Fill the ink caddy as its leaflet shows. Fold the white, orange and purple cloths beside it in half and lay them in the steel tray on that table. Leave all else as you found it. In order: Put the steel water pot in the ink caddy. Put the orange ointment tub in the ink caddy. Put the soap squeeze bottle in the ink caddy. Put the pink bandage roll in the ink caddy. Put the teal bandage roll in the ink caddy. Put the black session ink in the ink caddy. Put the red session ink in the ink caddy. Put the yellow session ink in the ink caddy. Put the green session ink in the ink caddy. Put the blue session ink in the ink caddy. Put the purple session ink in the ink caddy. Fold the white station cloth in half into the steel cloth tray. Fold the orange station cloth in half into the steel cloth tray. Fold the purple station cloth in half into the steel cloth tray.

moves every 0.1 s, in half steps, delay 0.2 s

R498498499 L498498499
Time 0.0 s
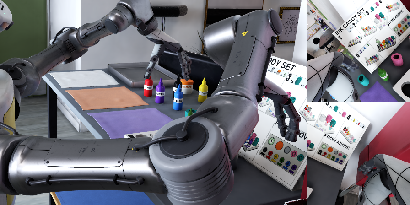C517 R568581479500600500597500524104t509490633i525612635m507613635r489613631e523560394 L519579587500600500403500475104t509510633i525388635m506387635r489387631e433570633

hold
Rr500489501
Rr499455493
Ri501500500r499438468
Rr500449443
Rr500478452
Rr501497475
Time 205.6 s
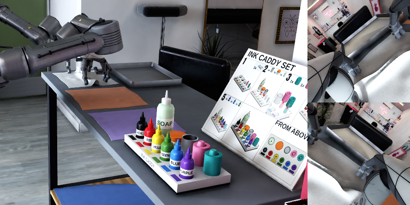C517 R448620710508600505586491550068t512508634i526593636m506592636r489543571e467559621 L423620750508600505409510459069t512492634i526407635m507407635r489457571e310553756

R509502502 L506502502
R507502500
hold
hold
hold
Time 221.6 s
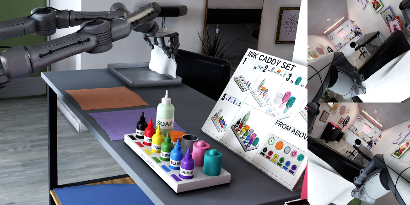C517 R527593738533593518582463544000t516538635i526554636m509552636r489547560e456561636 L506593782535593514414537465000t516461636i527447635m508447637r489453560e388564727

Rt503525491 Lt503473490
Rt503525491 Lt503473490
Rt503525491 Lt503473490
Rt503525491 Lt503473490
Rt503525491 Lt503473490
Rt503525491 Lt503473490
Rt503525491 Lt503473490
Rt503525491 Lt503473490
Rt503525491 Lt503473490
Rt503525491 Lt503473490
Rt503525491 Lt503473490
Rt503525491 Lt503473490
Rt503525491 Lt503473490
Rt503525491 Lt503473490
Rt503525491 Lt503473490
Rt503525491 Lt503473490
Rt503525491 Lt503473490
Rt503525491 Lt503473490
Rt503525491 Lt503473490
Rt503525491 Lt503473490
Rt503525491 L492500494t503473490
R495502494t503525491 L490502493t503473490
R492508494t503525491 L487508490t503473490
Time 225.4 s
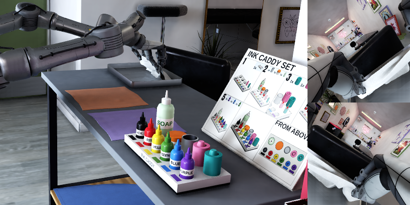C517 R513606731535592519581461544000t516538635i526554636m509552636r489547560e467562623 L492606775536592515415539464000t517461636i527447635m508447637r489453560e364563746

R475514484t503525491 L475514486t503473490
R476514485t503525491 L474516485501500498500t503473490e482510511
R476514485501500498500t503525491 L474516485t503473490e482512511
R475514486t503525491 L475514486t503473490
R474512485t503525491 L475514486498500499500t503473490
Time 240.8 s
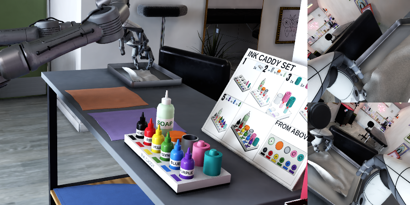C517 R484588716506600504588493547067t512509634i526592635m507593635r489543571e466547615 L494619779510599503402510482026t515469634i526426635m507427636r489456571e393575722

Lt498512501
Lt498512501e506508495
R497500498 L491510496t498512502e520502477 B501500500
R495500496 L489510494e527498460 B502500500
R494500495 L489510492e528502463 B504500500
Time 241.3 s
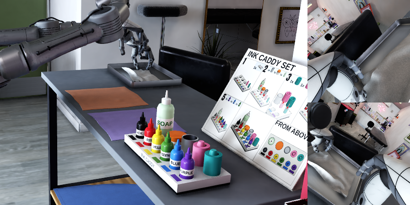C517 R484588716506600504588493547067t512509634i526592635m507593635r489543571e466547615 L494619779510599502402510482028t515471634i526426635m507427636r489456571e394575722

R492498494 L489512492t498512501e517506470 B504500500
R491500496 L488512493e514508478 B504500500
R492498497 L489512494e508506486 B504500500
L491512496t498510501e505506494
R498500499 Le499502502
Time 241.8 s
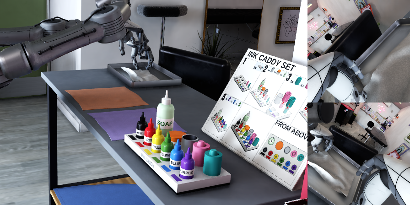C517 R484588716506600504588493547067t512509634i526592635m507593635r489543571e468547615 L494619778510599503402510482031t515474634i526426635m507427636r489456571e402573712

Lt499508501
hold
Lt499508501
hold
Lt499507502
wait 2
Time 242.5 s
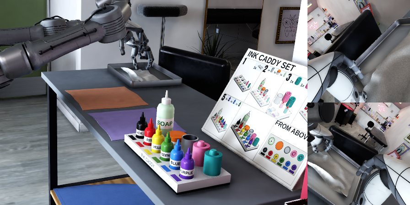C517 R484588716506600504588493547067t512509634i526592635m507593635r489543571e469547615 L493619778510600503402510482030t515473634i526426635m507427636r489456571e403572711

Lt499507501
hold
L497500498500500500500
hold
Lt499506500
Lt500503500e493498512
L496500499t500502500
Lt500501500e489498514
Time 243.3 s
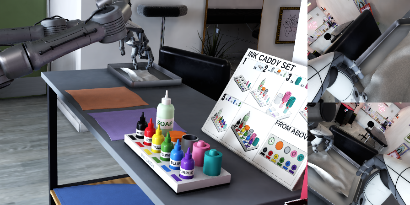C517 R484588716506600504588493547067t512509634i526592635m507593635r489543571e469547615 L493619778509600503402509482034t514476635i526426635m507427636r489456571e403570712

Lt500499500
Lt500498500
Lt500497500e491506516
Lt501497499
Lt501497499e490510520
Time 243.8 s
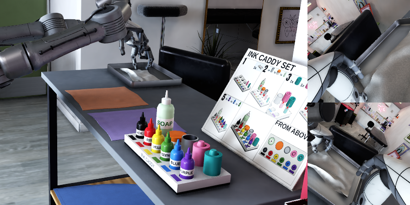C517 R484588716506600504588493547067t512509634i526592635m507593635r489543571e469547615 L493619778509600502402509482033t514476635i526426635m507427636r489456571e402568713

hold
Lt500498500
Le492516514
hold
Le494524515
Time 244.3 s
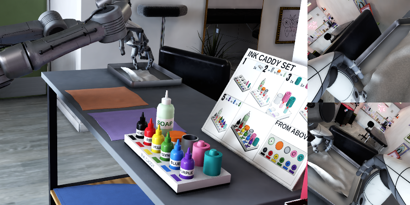C517 R484588716506600504588493547067t512509634i526592635m507593635r489543571e469547615 L493620778509600502402509482029t515472634i526426635m507427636r489456571e400567714

hold
Le497532510
L494494498t500501500e502540504
L491488496e507550498
L488480489e512552487
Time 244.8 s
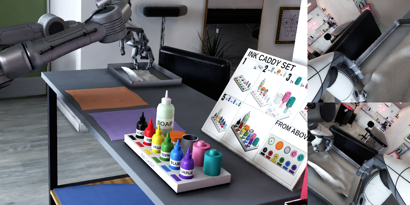C517 R484588716506600504588493547067t512509634i526592635m507593635r489543571e469547615 L494619778509600502402509482028t515471634i526426635m507427636r489456571e399571718

L479482484e519554474
L474484481e519554469
L471486478
L471486478
L474484478499502502500
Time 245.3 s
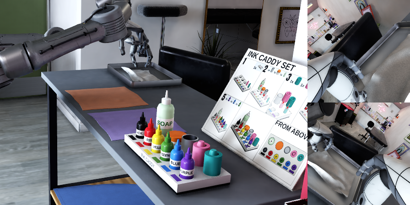C517 R484588716506600504588493547067t512509634i526592635m507593635r489543571e469547615 L491616777510599502402510482029t515472634i526426635m507427636r489456571e403584712

L476486479
L476488479
L477488480
L483488482
L490490487499502502500
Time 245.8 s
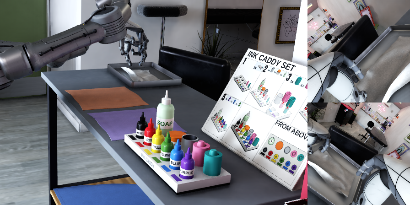C517 R484588716506600503588493547067t512509634i526592635m507593635r489543571e468547615 L485614772510600502402510482029t515472634i526426635m507427636r489456571e406594705

L493494492
hold
hold
hold
Re502500504 Le494500511
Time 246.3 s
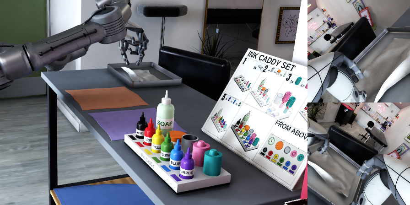C517 R484588716506600503588493547067t512509634i526592635m507593635r489543571e468547615 L482613770509600501402509483029t515472634i526426635m507427636r489456571e406596703

R498500499
Re504496505 L498500499e496494505
Re505494504 Le497490500
Re505488504 Le497486500
Re506488505 Le496486502
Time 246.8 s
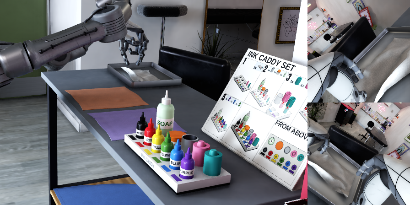C517 R484588716506600504588493547067t512509634i526592635m507593635r489543571e469546615 L482613770509600501402509483029t515472634i526426635m507427636r489456571e406596703

Re508486503 Le494482501
Re508484503 Le496480499
Re506484505 Le496480499
Re506486505 Le494482501
Re504488505 Le496482502
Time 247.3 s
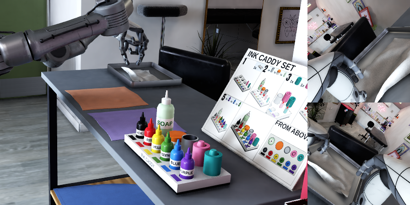C517 R484588716506600504588493547067t512509634i526592635m507593635r489543571e471540615 L482613770509600501402509483029t515472634i526426635m507427636r489456571e405592702

R497496498e502492504 L497498498e496486502
Re502498504
R498496499
hold
hold
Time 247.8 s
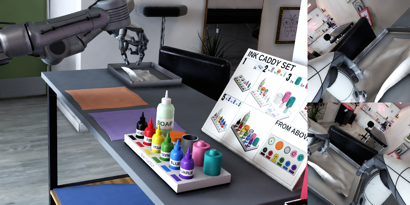C517 R484588716506600504588493547067t512509634i526592635m507593635r489543571e472537615 L482613770509600501402509483029t515472634i526426635m507427636r489456571e405589701

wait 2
B504500500
B513500500
B523500500
B528500500
B524500500
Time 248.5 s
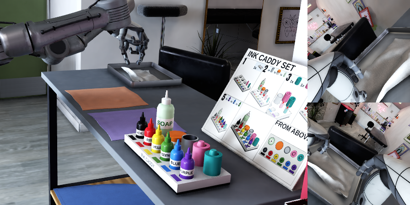C517 R485587717506600504588493547067t512509634i526592635m507593635r489543571e473537616 L483612771509600501402509483029t515472634i526426635m507427636r489456571e406589702

B514500500
hold
hold
hold
hold
